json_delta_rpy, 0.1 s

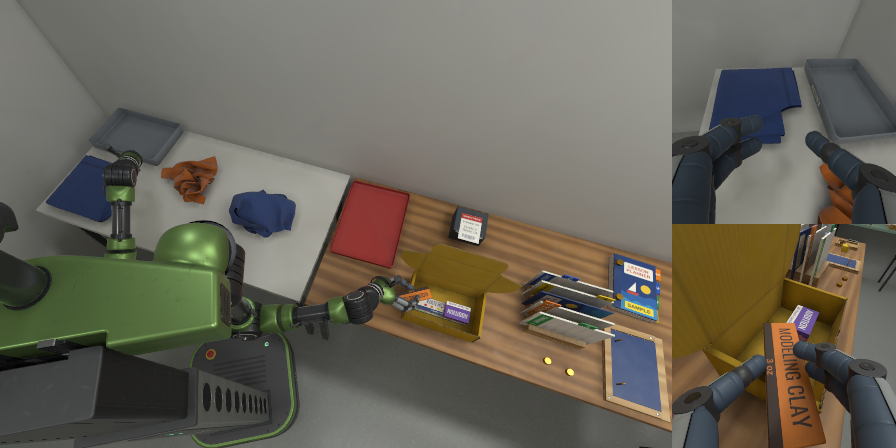R 87 -725 130, -12 -86 -50, -98 2 19, 29, tips 0 -25 145, 12 17 144, -12 27 147. L 721 220 237, 53 63 -58, 77 -64 0, 40, tips 0 29 145, 12 -28 147, -12 -28 147. Base. Camera -215 -432 1228, 48 -8 -87, -17 -98 -1

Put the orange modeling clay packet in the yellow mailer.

{"right": {"position": {"x": -7.4, "y": -20.1, "z": -1.9}, "rotation": {"roll": -0.2, "pitch": 0.1, "yaw": -4.1}, "grip": 0.12}, "left": {"position": {"x": 0.0, "y": -0.3, "z": 0.1}}}
